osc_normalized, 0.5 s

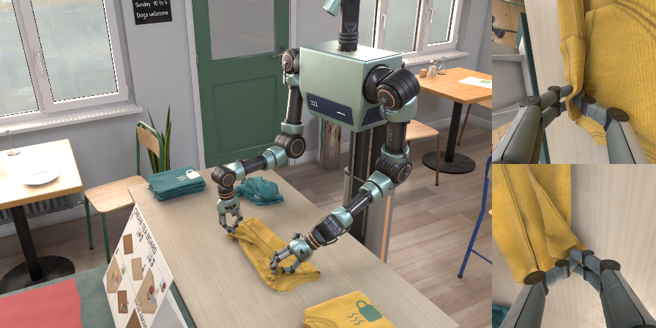R 428 -187 42, -10 2 -99, 98 -18 -10, 0, tips 0 -3 144, 12 2 147, -12 3 146. L 433 106 33, 71 -32 -63, -58 25 -78, 0, tips 0 6 143, 12 -9 145, -12 -8 145. Base. Camera 1162 1114 1035, -48 -77 -43, -84 54 -4

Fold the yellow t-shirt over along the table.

[0.011, -0.003, 0.007, -0.002, 0.064, 0.000, 1.00, 0.000, -0.030, 0.007, 0.000, 0.038, 0.007, 0.000, 0.031, 0.010, 0.000, 0.000, 0.000, 0.000, 0.000, 0.000, 1.00, 0.000, 0.000, 0.000, 0.000, 0.000, 0.000, 0.000, 0.000, 0.000, 0.000, 0.000, 0.000]
